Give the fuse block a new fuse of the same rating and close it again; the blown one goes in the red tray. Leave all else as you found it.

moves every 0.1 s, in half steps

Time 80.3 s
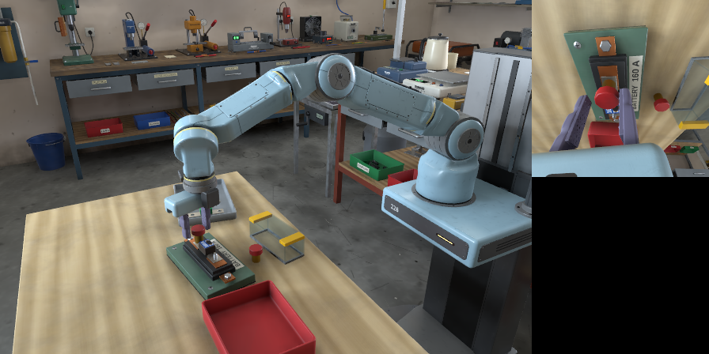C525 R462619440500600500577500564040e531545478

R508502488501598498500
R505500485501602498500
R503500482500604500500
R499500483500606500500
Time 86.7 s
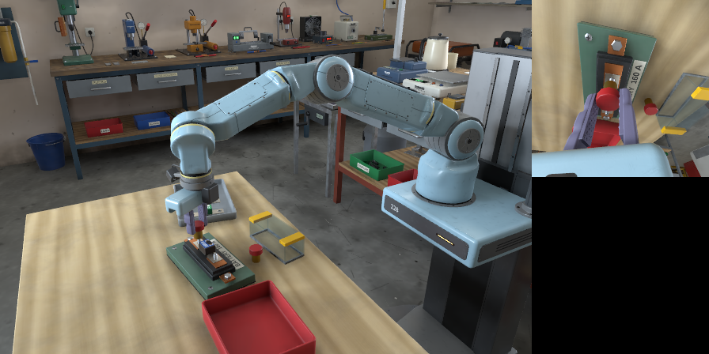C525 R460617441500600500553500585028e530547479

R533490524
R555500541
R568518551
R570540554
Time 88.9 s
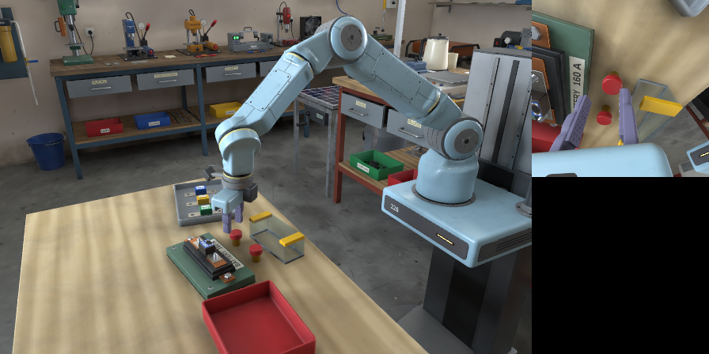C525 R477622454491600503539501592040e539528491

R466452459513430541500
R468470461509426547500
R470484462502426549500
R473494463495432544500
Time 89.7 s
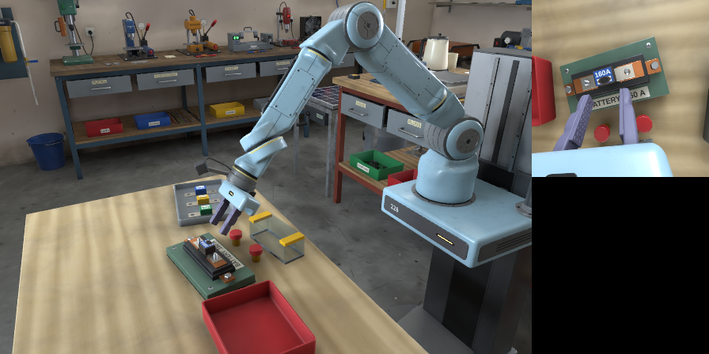C525 R467615439446577466447499585037e546520487

R495498488493482510500
R497500497497492503500
hold
R499500502
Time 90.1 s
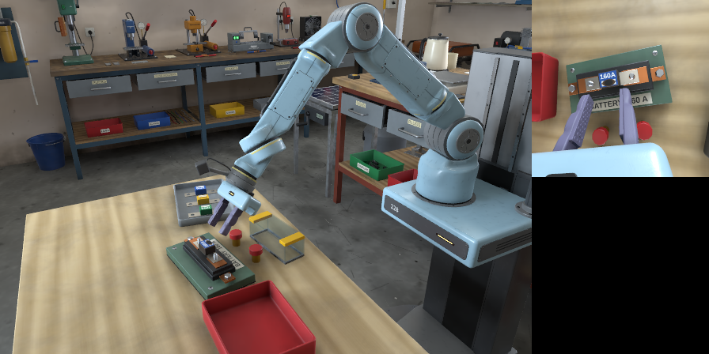C525 R466615438446574461442500581037e546520487

R501502498
R492512493500502500500
R481526488
R475532484
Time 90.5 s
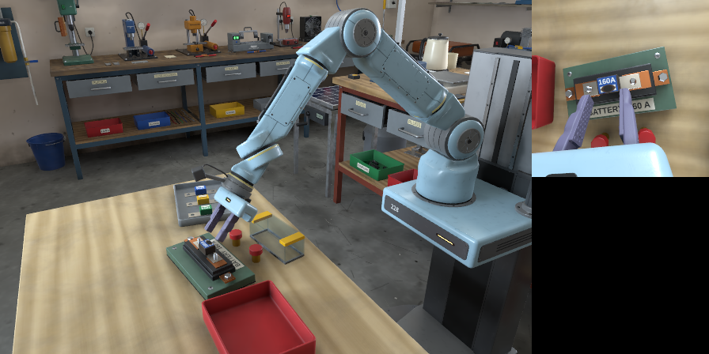C525 R464619436445574461442500582037e544523484

R477530485
R483522487
R489516488
R494508492
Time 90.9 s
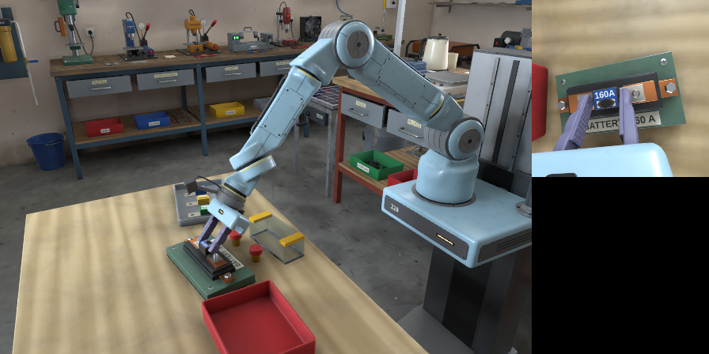C525 R461624433445574461442500582037e541528482

hold
R500500500
R502500501500500500463
hold
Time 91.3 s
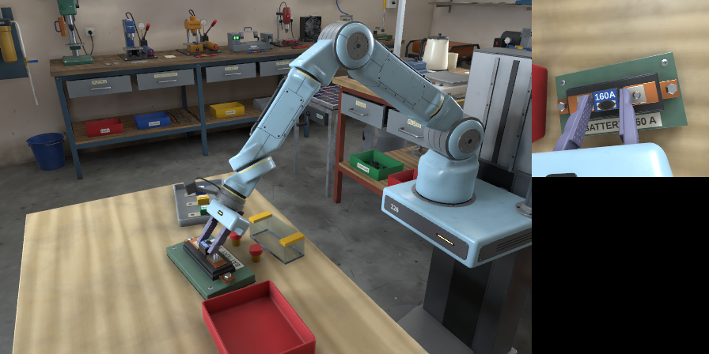C525 R461624433445574461442500582037e540529481

hold
hold
hold
hold
hold
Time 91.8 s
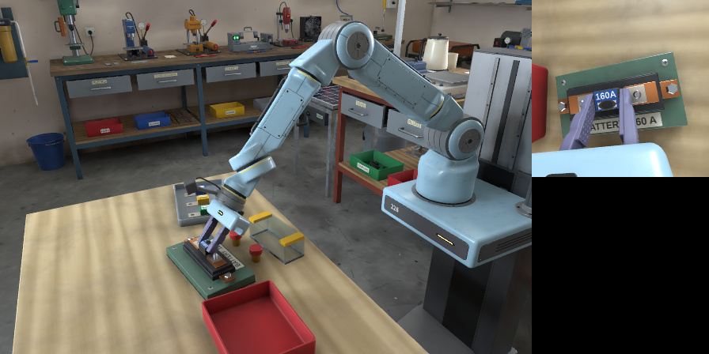C525 R461624433445574461442500582031e540529481

hold
hold
hold
R500490500
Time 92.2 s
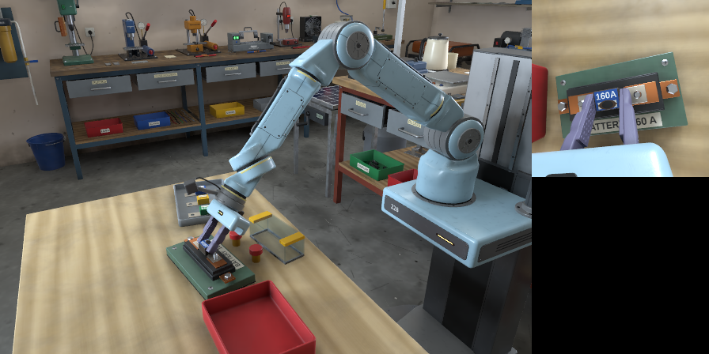C525 R461624433445574461442500582031e540529481

R500478500
R499474502
R501472496
R511466470500504500500
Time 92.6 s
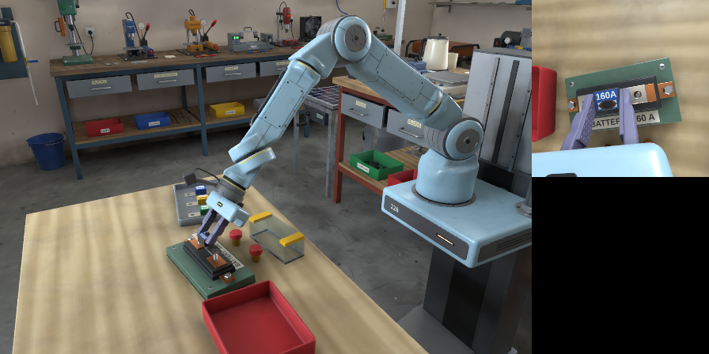C525 R461618432445574462443500582031e540527487

R524462440500506500500
R534474414500508500500
R533492410500510500500
R535500404500510500500e545504398
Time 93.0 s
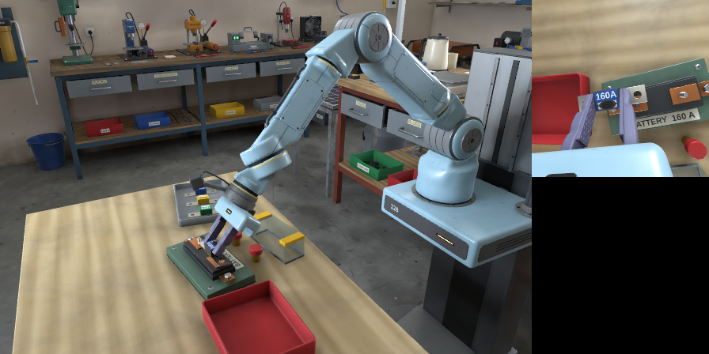C525 R468613413443574465448500585031e547524473

R536500404500510500500
R536498404500510500500
R536500406500510500500
R536502404500510500500
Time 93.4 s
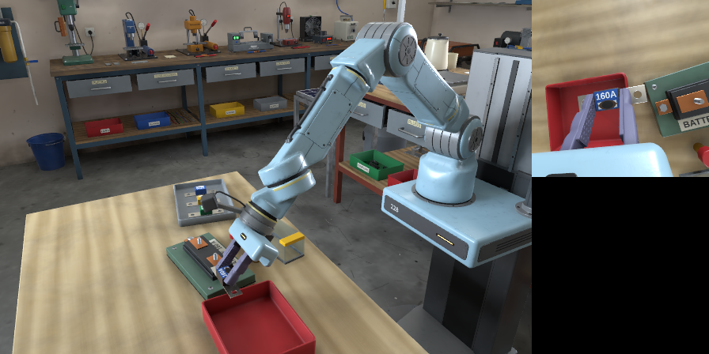C525 R476613392441574470455500589031e555527455

R534506412500510500500
R526516435500506500500
R517522457
R506516481
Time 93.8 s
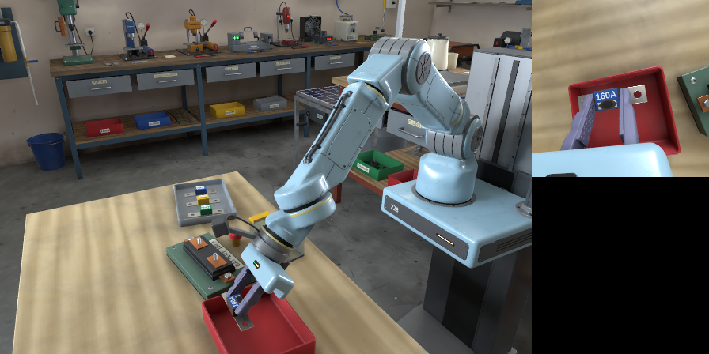C525 R481617379439574472458500591031e559533444

hold
hold
hold
R503524505500498500500
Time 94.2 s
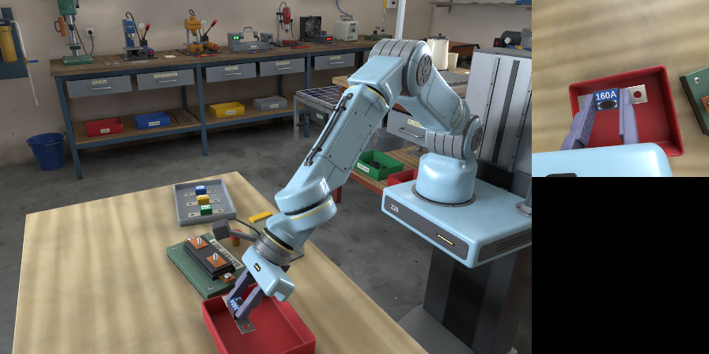C525 R481617379439574472458500591031e559534443

R506548508
R505564506500498500500
R503564503
R499550502
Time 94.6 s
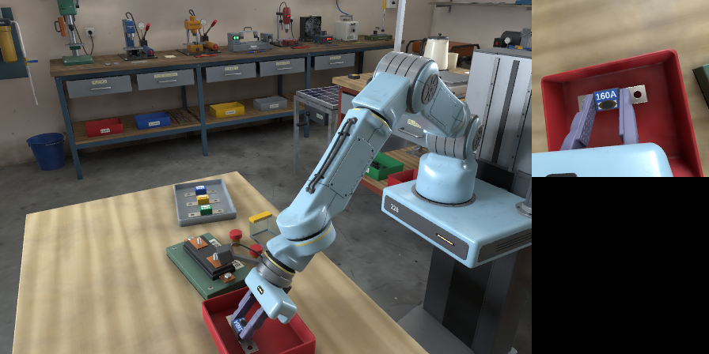C525 R482631381440575471457500590031e561540437

R500532500
R500514500
R500504500
hold
hold
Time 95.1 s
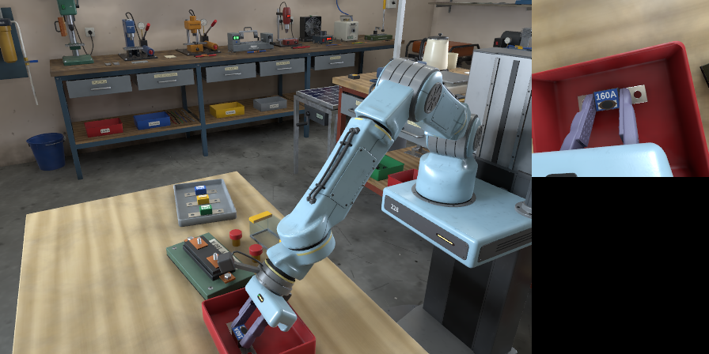C525 R482633381440574471457500590031e562543435

R500502500500500500510
R500502500500500500509
hold
hold
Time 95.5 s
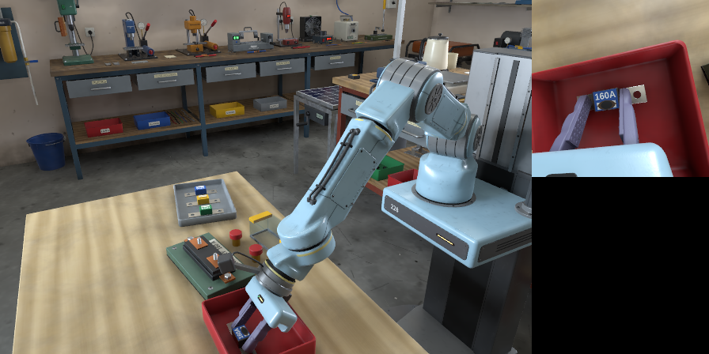C525 R482634381440574471457500590040e562543434

hold
hold
R501488504
R502474509
R505456510
